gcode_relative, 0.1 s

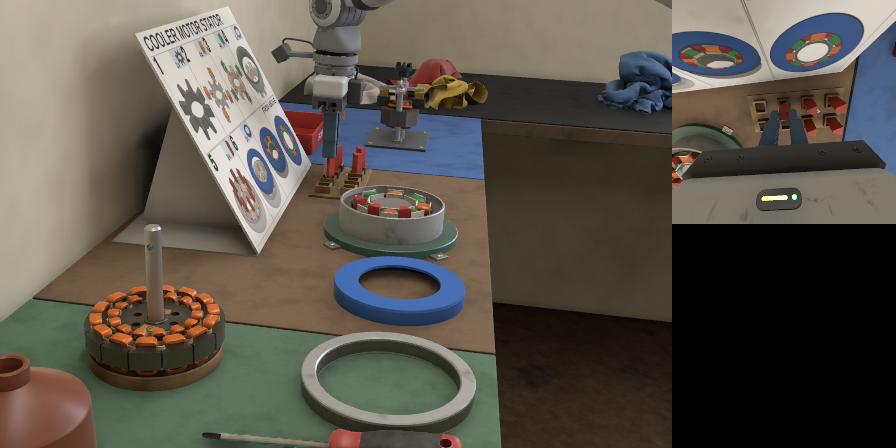R 604 -469 63, 1 0 -100, -14 -99 0, 14. Camera 581 747 382, 1 -94 -34, -100 -2 5

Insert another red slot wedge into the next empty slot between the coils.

G91 G1 X-0.9 Y1.7 Z14.5 A0.0 B0.0 C0.0 S7.8
